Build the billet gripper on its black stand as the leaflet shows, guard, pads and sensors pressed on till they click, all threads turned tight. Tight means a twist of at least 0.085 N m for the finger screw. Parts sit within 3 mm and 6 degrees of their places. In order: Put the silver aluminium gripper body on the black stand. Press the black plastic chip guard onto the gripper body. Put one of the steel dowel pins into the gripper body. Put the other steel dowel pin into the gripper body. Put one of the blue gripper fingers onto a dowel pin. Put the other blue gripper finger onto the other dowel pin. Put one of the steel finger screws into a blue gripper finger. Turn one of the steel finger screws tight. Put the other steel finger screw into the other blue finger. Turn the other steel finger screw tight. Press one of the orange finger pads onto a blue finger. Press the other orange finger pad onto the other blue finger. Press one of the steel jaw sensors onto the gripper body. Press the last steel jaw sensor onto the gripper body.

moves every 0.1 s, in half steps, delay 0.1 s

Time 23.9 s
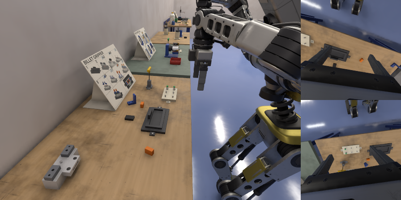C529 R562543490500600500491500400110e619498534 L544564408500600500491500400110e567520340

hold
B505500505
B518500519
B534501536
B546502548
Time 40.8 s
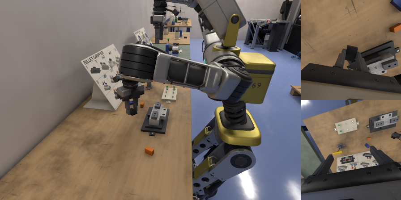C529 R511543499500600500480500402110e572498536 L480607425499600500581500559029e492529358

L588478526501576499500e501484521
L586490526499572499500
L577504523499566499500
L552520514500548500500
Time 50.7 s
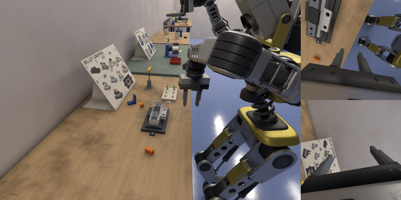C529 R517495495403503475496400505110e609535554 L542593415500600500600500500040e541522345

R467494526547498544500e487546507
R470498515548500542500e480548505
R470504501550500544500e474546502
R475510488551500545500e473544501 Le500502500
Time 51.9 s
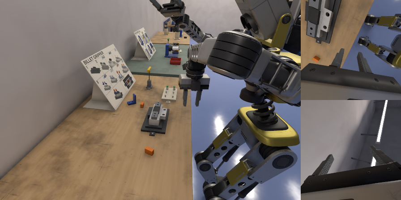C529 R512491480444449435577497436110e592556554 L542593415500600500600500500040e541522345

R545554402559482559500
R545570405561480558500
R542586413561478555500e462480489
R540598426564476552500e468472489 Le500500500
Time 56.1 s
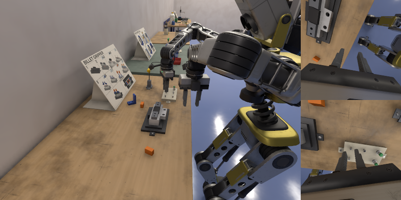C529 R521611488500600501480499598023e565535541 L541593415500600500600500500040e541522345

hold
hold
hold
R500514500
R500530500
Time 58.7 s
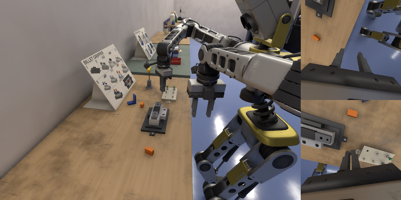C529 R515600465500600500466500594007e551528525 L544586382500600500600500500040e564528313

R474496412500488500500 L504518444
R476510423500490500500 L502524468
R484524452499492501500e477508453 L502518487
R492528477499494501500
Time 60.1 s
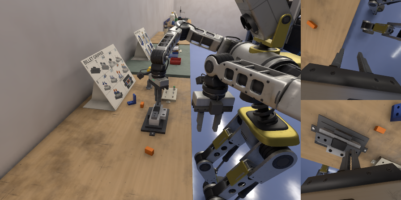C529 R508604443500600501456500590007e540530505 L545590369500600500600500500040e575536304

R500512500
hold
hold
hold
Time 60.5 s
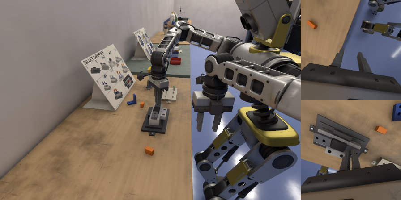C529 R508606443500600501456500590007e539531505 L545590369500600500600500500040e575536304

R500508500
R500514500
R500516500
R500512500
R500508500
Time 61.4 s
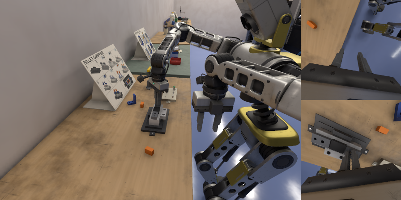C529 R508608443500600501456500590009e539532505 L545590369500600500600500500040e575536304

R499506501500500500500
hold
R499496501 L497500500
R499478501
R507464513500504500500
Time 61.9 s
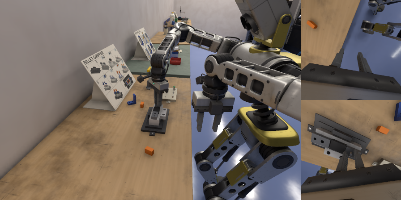C529 R508608444501600500455500590020e539532505 L545590369500600500600500500040e575536304

R522460534500508500500
R534468559500510500504
R542482576500512500500
R547498585500514500500
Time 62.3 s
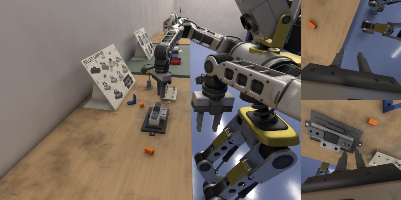C529 R513600452500600500461500592024e544528513 L545590369500600500600500500040e575536304

R549508586500514500500e556498576
R550516585500512500500
R549522583500512500500
R546530580501514499500
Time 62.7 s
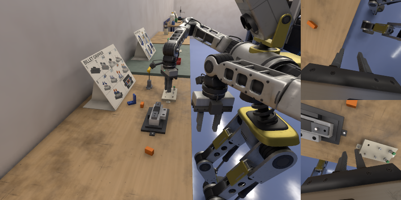C529 R524602471500600500470500595024e556528530 L545590369500600500600500500040e575536304

R541538572501514499500
R531540553501510499500
R519538532500506500500
R508528514500504500500
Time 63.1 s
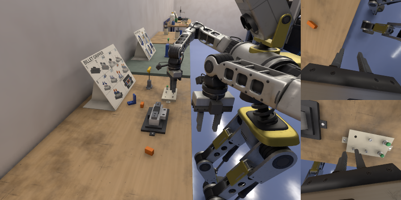C529 R532610484500600500478500598024e568534542 L545590369500600500600500500040e575536304

R503512506
hold
hold
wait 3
R499500499
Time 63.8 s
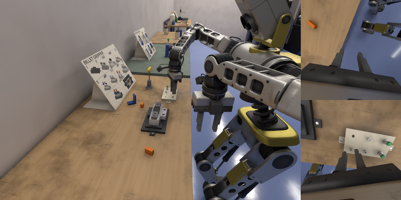C529 R532613486500600500480500598024e569536544 L545590369500600500600500500040e575536304

hold
hold
hold
R500514500
R500528500e493520498
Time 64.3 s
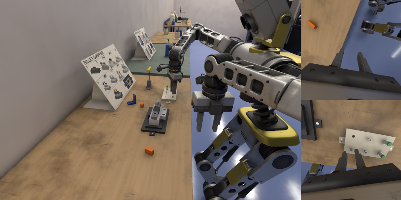C529 R532613485500600500480500598024e569536544 L545590369500600500600500500040e575536304

R501534501e494526503
R501530501e494518500
R499518501
R500506500
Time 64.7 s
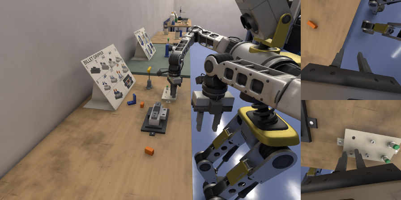C529 R532619486500600500480500598024e568540544 L545590369500600500600500500040e575535304

hold
R500498500500500500477
hold
hold
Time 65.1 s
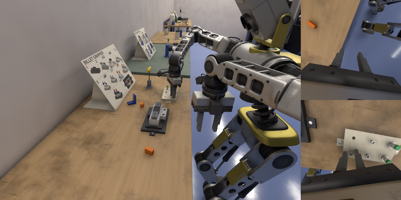C529 R532620486500600500480500598008e568540544 L545590369500600500600500500040e575536304

R500500500
hold
hold
R500482500
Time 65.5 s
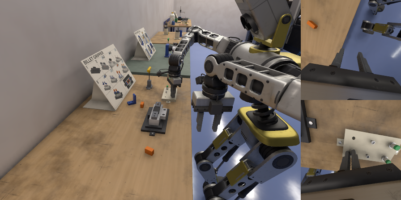C529 R532620486500600500480500598007e568540544 L545590369500600500600500500040e575536304

R499462496
R491442481
R483432461
R473438440
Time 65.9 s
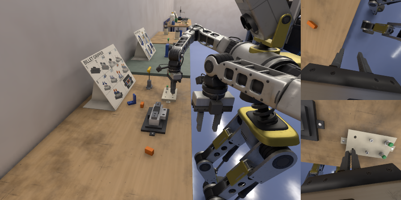C529 R531610483500600500480500598007e568538543 L545590369500600500600500500040e575536304

R466450424
R461462416e435462429
R461468413
R460476411
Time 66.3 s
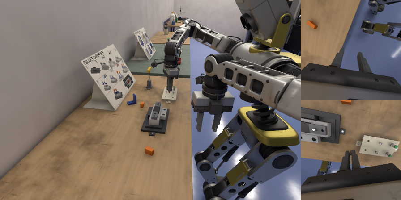C529 R523600467500600500480500598007e556530532 L545590369500600500600500500040e575535304

R458484410
R457488408
R458492407
R458498407
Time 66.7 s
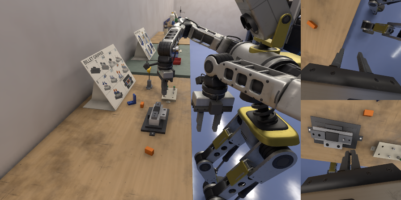C529 R515596447501600500480500598007e544527514 L545590369500600500600500500040e575535304

R460504408
R460514414
R465524426
R476530451
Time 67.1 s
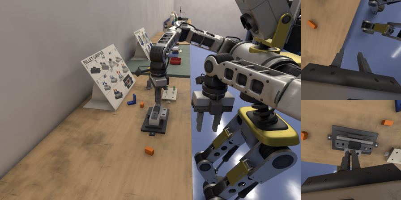C529 R506598428501600500480500598007e537530494 L545590369500600500600500500040e575535304

R486530477
R494520494
hold
hold
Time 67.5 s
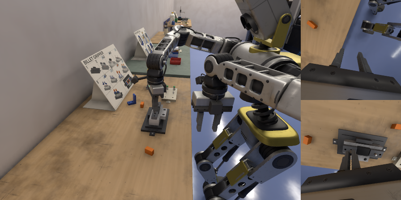C529 R504603423500600500480500598007e535534487 L545590369500600500600500500040e575535304

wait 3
R500502500
hold
R500504500
R500506500
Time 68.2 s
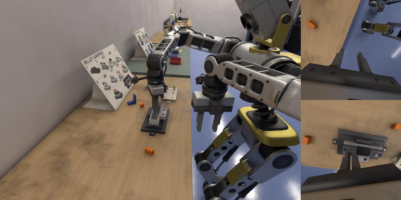C529 R504603423500600500480500598007e535534487 L545590369500600500600500500040e575535304

R500510500
R500512500
R500510500
hold
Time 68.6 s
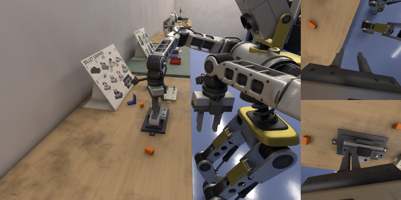C529 R504605423500600500480500598007e534535487 L545590369500600500600500500040e575535304

hold
hold
R500506500
R500512500
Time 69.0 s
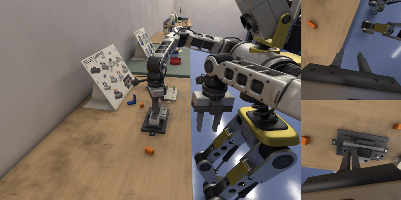C529 R504606423500600500480500598007e534535486 L545590369500600500600500500040e575535304

R500516500e499500493
R500512500
R500508500
hold
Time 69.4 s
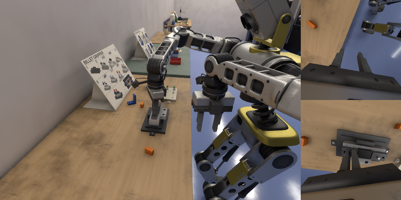C529 R504608423500600500480500598007e534535486 L545590369500600500600500500040e575535304

hold
R499508501500500500513
hold
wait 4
R500494500500502500500
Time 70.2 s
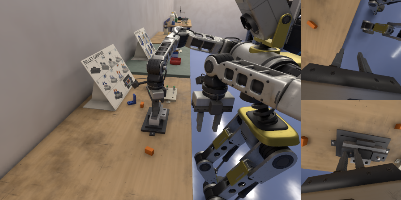C529 R504608423500600500480500598020e534535486 L545590369500600500600500500040e575536304

R499476501500504500500
R490460515500516500500
R479456542500536500500
R464462570500552500513
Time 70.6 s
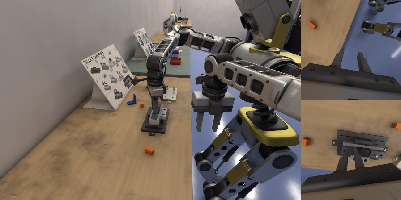C529 R503604424500600500485500599020e535533487 L545590369500600500600500500040e575536304

R452472592500564500500
R446484606500572500500
R445494610500574500500
R442502610500572500500
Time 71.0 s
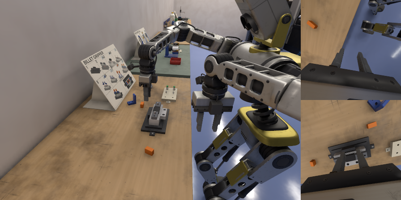C529 R494598442500600500530500595033e538530499 L545590369500600500600500500040e575535304

R444508609501572499500
R448518602501568499500
R452526592500562500500
R463532571501552501500
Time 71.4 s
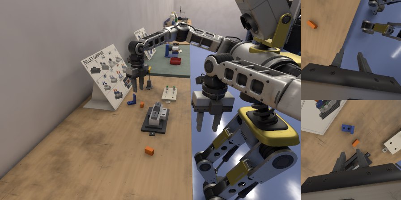C529 R482599465501600500574500567033e540532507 L545590369500600500600500500040e575535304

R478532543501538501500
R491524520501520501500
R497512506500508500500
R499504501
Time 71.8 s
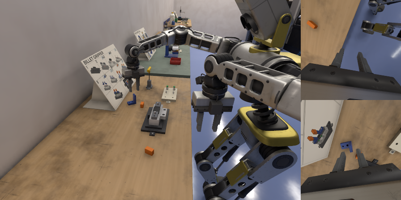C529 R477605476500600500590500543033e539537509 L545590369500600500600500500040e575535304

hold
hold
R501514499
R501532499
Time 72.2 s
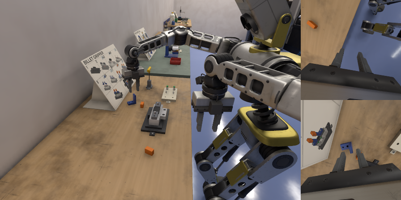C529 R476606476500600500591500542033e539537509 L545590369500600500600500500040e575535304

R500544500
R499546499
R500540500
R500534500501498501500
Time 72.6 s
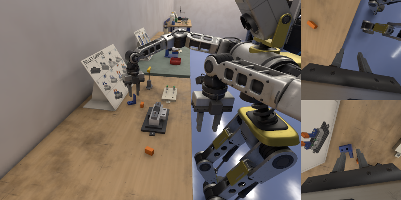C529 R476614476500600500591500542033e538541508 L545590369500600500600500500040e575535304

R500520500
hold
hold
R500498500500500500468
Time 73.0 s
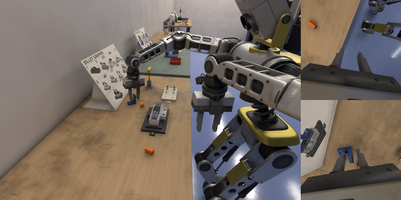C529 R476619476500600500590500543033e538543508 L545590369500600500600500500040e575535304

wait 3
R500500500
hold
hold
R502480496500496500500
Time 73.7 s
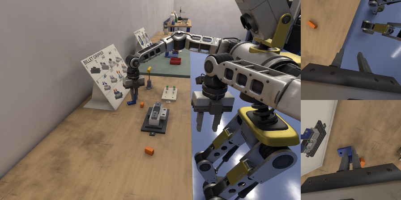C529 R476619476500600500590500543009e538543508 L545590369500600500600500500040e575535304

R507460487500488500500e503474500
R518446466500476500500e506462497
R530444450500468500500e506458494
R536448436500464500500e504462490
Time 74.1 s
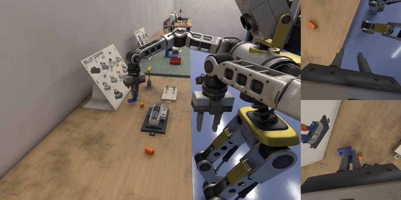C529 R478612473500600500586500551009e539539508 L545590369500600500600500500040e575536304

R540454429500462500500e502472487
R543462426500462500500e499476482
R543466426499462499500
R541468425499462499500
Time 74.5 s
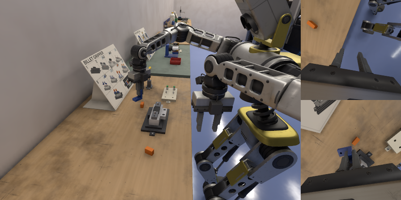C529 R487602458499600501569500572009e539532505 L545590369500600500600500500040e575536304

R543472423501462499500
R544476422500462500500
R544482422500462500500
R543490423500462500500
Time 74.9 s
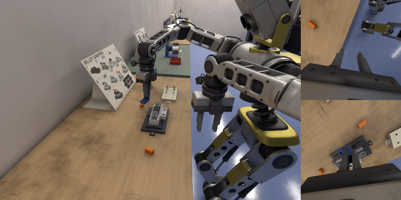C529 R496596442500600501546500589009e538528499 L545590369500600500600500500040e575535304

R541500427500466500500
R530516450500474500500
R516526474499482499500
R506520489
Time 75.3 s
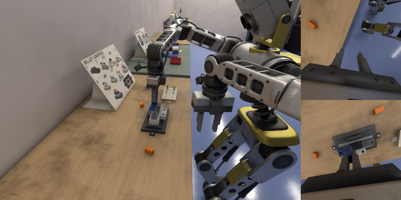C529 R504596428499600501522499597009e537527490 L545590369500600500600500500040e575535304

hold
R500500500
hold
hold
hold
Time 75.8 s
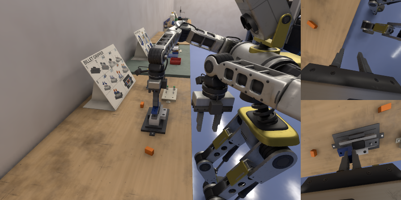C529 R505598426500600500519500598009e536529489 L545590369500600500600500500040e575536304

R500500500
R499502501
R499504501
R500506500
R500510500
R501514499
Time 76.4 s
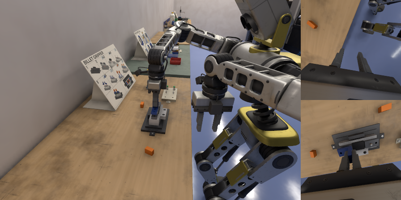C529 R505600426500600500519500598009e536529490 L545590369500600500600500500040e575536304

hold
hold
R500500500
hold
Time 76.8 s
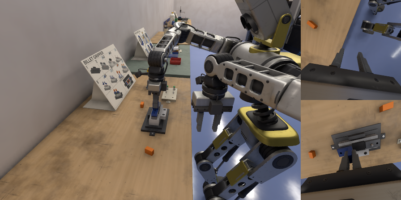C529 R505601426500600500519500598009e536530489 L545590369500600500600500500040e575536304

hold
R500506500
R500512500
R500510500
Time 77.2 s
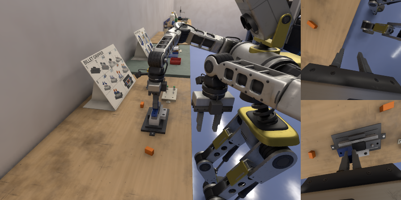C529 R505602426500600500519500598009e536530489 L545590369500600500600500500040e575536304

hold
hold
R500506500500500500512
hold
hold
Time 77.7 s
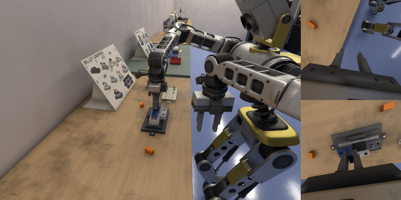C529 R505603426500600500519500598021e536531489 L545590369500600500600500500040e575536304

hold
R500490500 L496500493500492500500
R500470500 L488502481500480500500
R501452501 L477502464500462500500
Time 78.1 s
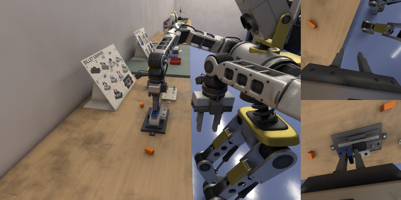C529 R505602426500600500519500598021e536531489 L545590369500600500600500502040e575536303

R504444507 L464504448500444500500
R516448523 L458506438500432500500
R534460548e524464552 L455508432500426500500
R551474568 L451506431500424500492
